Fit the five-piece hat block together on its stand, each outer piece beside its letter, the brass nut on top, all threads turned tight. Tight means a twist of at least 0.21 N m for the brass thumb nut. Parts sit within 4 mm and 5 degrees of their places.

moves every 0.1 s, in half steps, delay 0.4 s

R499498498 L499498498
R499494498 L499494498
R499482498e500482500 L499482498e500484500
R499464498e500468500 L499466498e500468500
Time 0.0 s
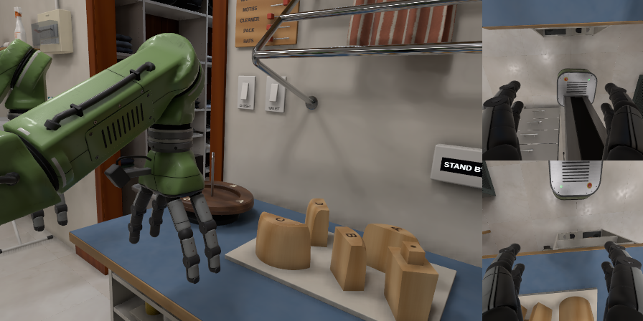C513 R477562366500600500428500570126t518426647i518574647m482574647r482426647e438525304 L409562400500600500572500430126t518574647i518426647m482426647r482574647e353528354

R497450497e500454500 L499450498e499458498
R497448497e500450500 L497448497e499456498
R499450498e500450500 L499448498e499456498
R499452498e501452502 L499450498e500456500
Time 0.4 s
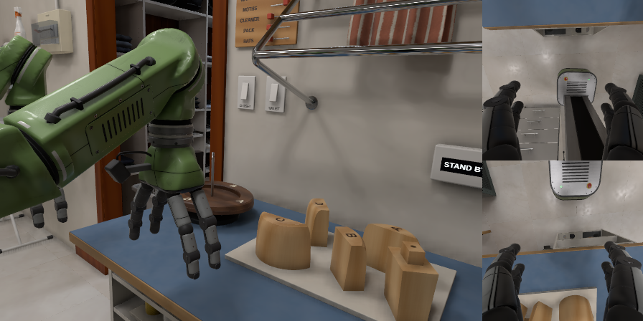C513 R477557366500600500428500570126t518426647i518574647m482574647r482426647e438522305 L409557400500600500572500430126t518574647i518426647m482426647r482574647e354524354

R499452498e500454500 L499452498e500456500
R499456498e500458500 L499456498e500454500
R499468498e499466498 L499466498e500462500
R499484498
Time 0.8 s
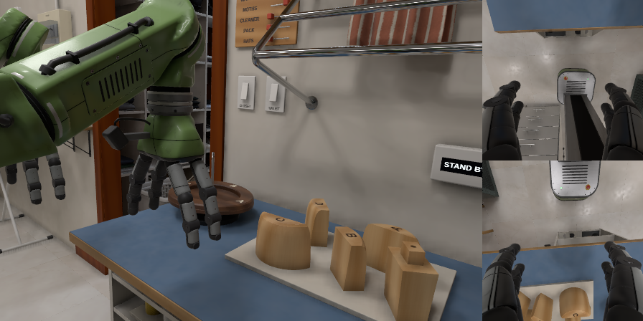C513 R477547366500600500428500570126t518426647i518574647m482574647r482426647e438511305 L408547400501600501572500430126t518574647i518426647m482426647r482574647e353514354

hold
hold
hold
hold
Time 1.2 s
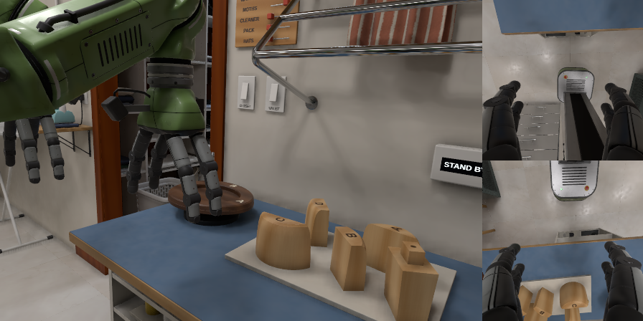C513 R477541366500600500428500570126t518426647i518574647m482574647r482426647e438504305 L408541400500600500572500430126t518574647i518426647m482426647r482574647e353507354

B502500501
B508502506
B517505514
B527508521
B536510528
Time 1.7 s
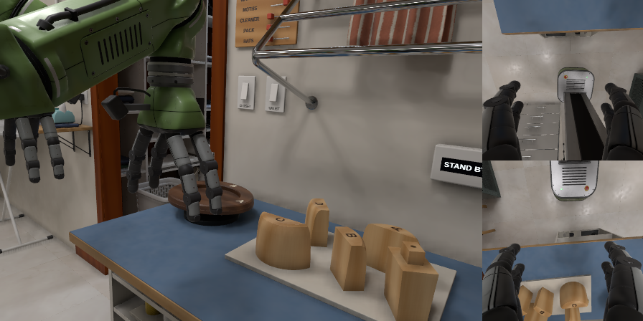C513 R477541366500600500428500570126t518426647i518574647m482574647r482426647e438504305 L409541400500600500572500430126t518574647i518426647m482426647r482574647e354507354

B543512534
B549514539
B554516542
B557516545
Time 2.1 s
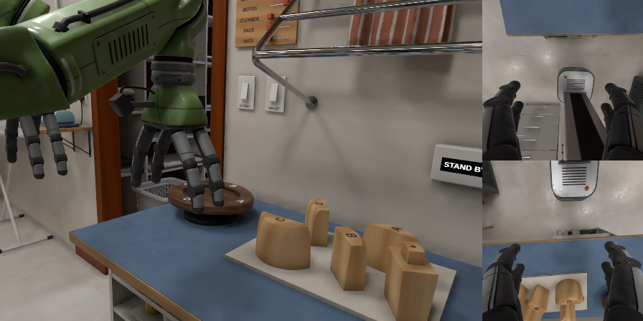C513 R478541376500600500425500566126t518426647i518574647m482574647r482426647e443504317 L408541407500600501575500434126t518574647i518426647m482426647r482574647e356507362

B557517546
B556517545
B553516542
B550514539
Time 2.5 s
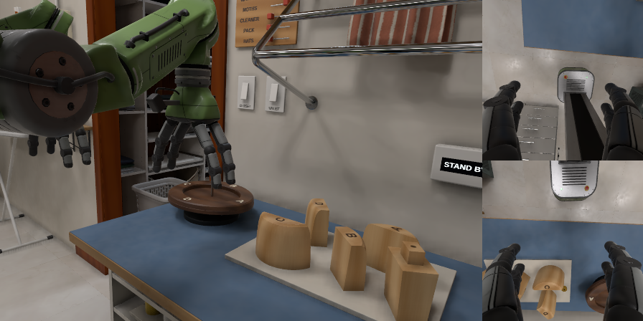C513 R480541412500600500417500556126t518426647i518574647m482574647r482426647e452504345 L406541434500600500583500444126t518574647i518426647m482426647r482574647e360507379

B544512535
B537510529
B528508522
B519505515
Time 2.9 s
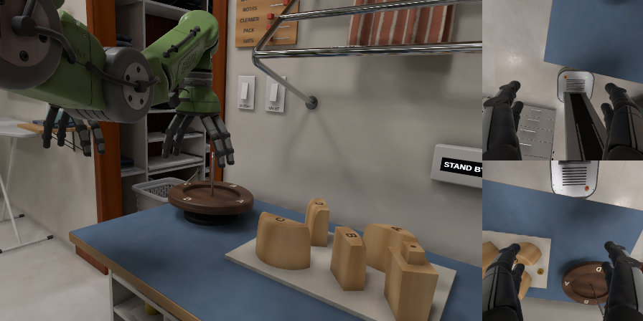C513 R476541446500600499411500545126t518426647i518574647m482574647r482426647e457504375 L400542458500600500589500455126t518574647i518426647m482426647r482574647e361507397

L499496492
hold
hold
hold
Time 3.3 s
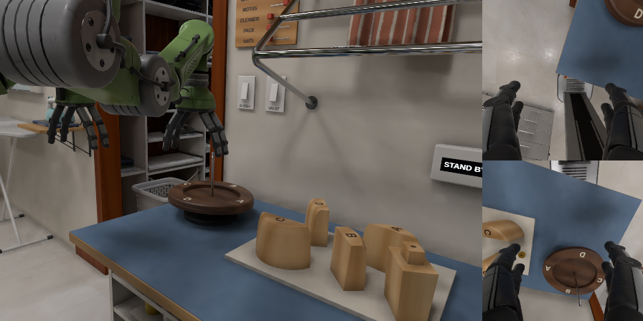C513 R473542463500600499408500539126t518426647i518574647m482574647r482426647e458504391 L396542470500600500592500461126t518574647i518426647m482426647r482574647e361507406

hold
hold
hold
hold
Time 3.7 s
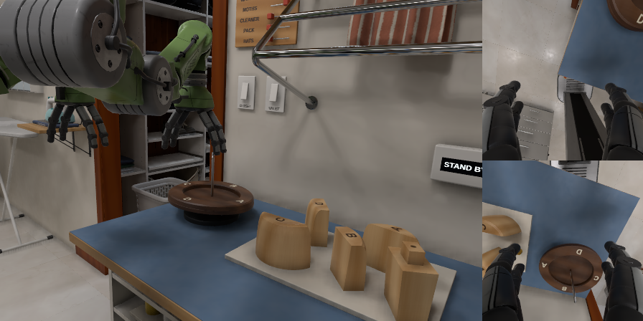C513 R472541462500600500408500539126t518426647i518574647m482574647r482426647e458504392 L396541469500600500592500461126t518574647i518426647m482426647r482574647e361507407

hold
hold
E495502
E474508
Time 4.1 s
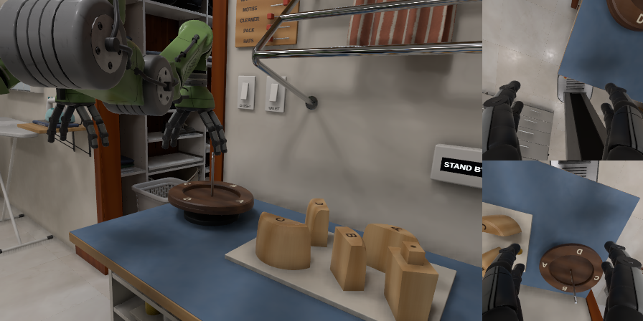C513 R473541464500600500408500539126t518426647i518574647m482574647r482426647e459504392 L396541471500600500592500461126t518574647i518426647m482426647r482574647e362507407

E442518
E409529
E388536
E385537
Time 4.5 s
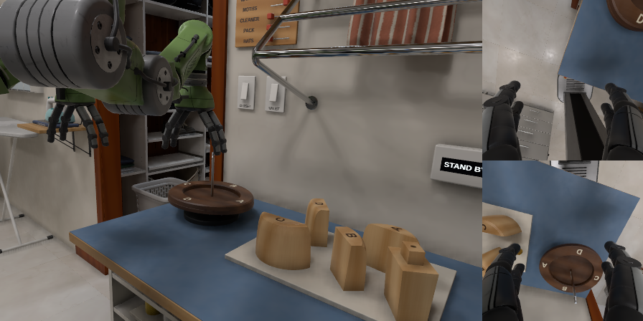C513 R472541463500600500408500539126t518426647i518574647m482574647r482426647e458504392 L396541470500600500592500461126t518574647i518426647m482426647r482574647e362507407

E401532
E433521
hold
hold
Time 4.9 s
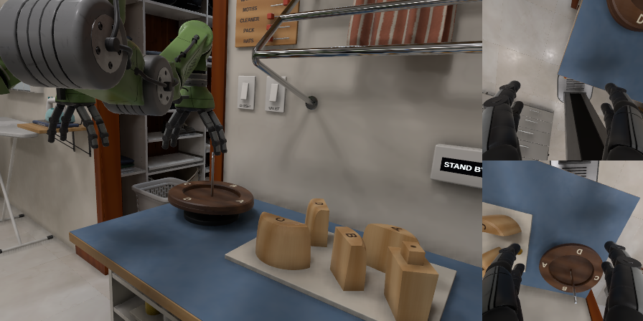C513 R472541464500600500408500539126t518426647i518574647m482574647r482426647e458504392 L396541470500600500592500461126t518574647i518426647m482426647r482574647e362507407

hold
hold
hold
hold
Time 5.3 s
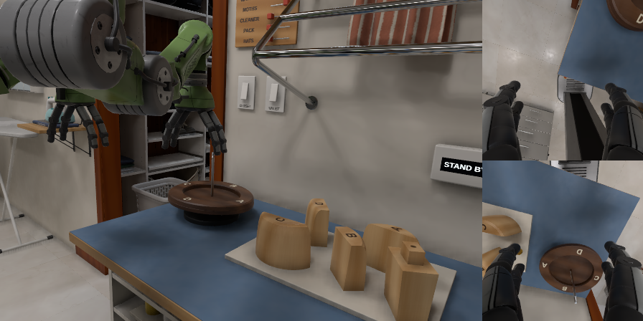C513 R472541463500600500408500539126t518426647i518574647m482574647r482426647e459504392 L396541470500600500592500461126t518574647i518426647m482426647r482574647e362507407

R507506500500496500500t500502500i500499500m500499500r500501500
R514516504500488500500t500507500i500493500m500493500r500507500
R528532509500480500500t500512500i500488500m500488500r500512500
R539542509500472500500t500511500i500489500m500489500r500511500
R547552502502466501500t500509499i500490499m500490499r500510499
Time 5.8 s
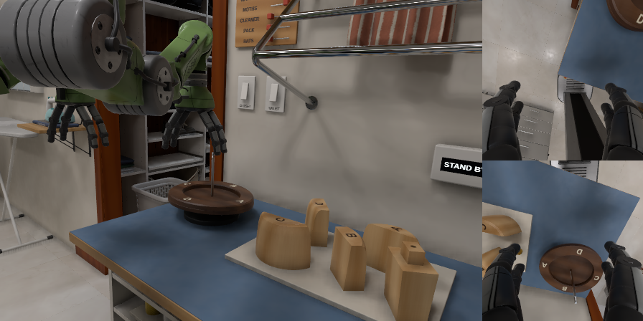C513 R473542464500600500407500537126t518427647i518573647m482573647r482427647e459505393 L396541470500600500592500461126t518574647i518426647m482426647r482574647e362507407

R550554492503462499500t500506500i500489500m500489500r500511500
R552552479501462498500t500505500i500489500m500489500r500511500
R551548469501462498500t500505500i500488500m500488500r500512500
R555544464501462498500t500506500i500489500m500489500r500511500
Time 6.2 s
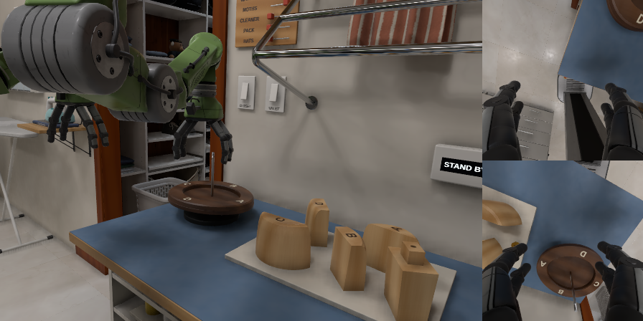C513 R482552465499600499401499516102t518441647i518559647m482559647r482441647e461509395 L396541471500600500592500461126t518574647i518426647m482426647r482574647e362507407

R558538462501462498500t500508500i500496500m500496500r500504500
R562530460501462498500t500508500i500495500m500495500r500505500
R565524459501462498500t500509500
R567516460501464498500t500501500i500493499m500493499r500507499
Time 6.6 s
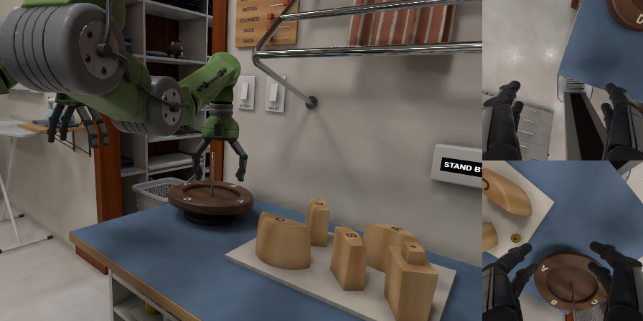C513 R492561460500600500400500492084t518447647i518547647m482547647r482453647e462513391 L396541470500600500592500461126t518574647i518426647m482426647r482574647e362507407

R568510458501464498500t500511500i500477497m500477497r500523497
R566504454500462500500t500501500i500501500m500501500r500499500
R561502451500462500500t500502500i500505501m500505501r500495501
R552500446499462497500
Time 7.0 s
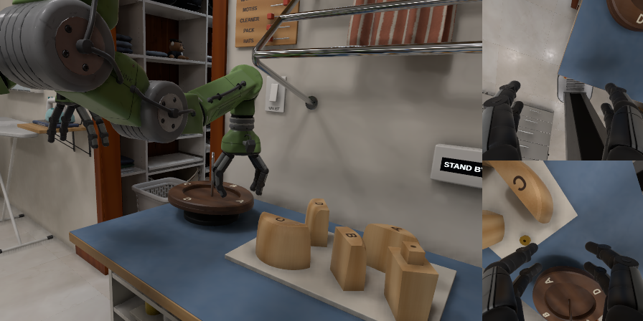C513 R505566452500600500406500465070t518456647i518542647m482542647r482458647e464514388 L396541470500600500592500461126t518574647i518426647m482426647r482574647e362507407

R544498443499464497500
R532498447499468497500
R522498455501472498500
R511502462498478499500
